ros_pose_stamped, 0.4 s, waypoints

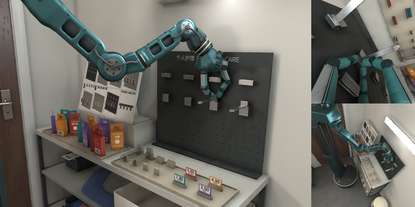R 663 -1 263, 19 11 -98, -89 44 -12, 15, tips 0 -21 151, 5 3 145, -17 10 151. Base. Camera 265 -838 427, 22 95 -21, 97 -22 0
pose: {position: {x: 0.6634, y: -0.0006, z: 0.2626}, orientation: {x: -0.530, y: 0.841, z: -0.002, w: 0.111}}
gripper: {position: 0.0145}
thumb: {thumb_x: 0.0000, thumb_y: -0.0207, thumb_z: 0.1514}
index: {index_x: 0.0053, index_y: 0.0030, index_z: 0.1454}
middle: {middle_x: -0.0172, middle_y: 0.0099, middle_z: 0.1509}
base: {forward: 0.0000, left: 0.0000, turn_left: 0.000}

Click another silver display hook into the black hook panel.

pose: {position: {x: 0.6637, y: -0.0003, z: 0.2515}, orientation: {x: -0.529, y: 0.841, z: -0.002, w: 0.112}}
gripper: {position: 0.0000}
thumb: {thumb_x: 0.0000, thumb_y: -0.0108, thumb_z: 0.1464}
index: {index_x: 0.0051, index_y: 0.0031, index_z: 0.1454}
middle: {middle_x: -0.0044, middle_y: 0.0020, middle_z: 0.1444}
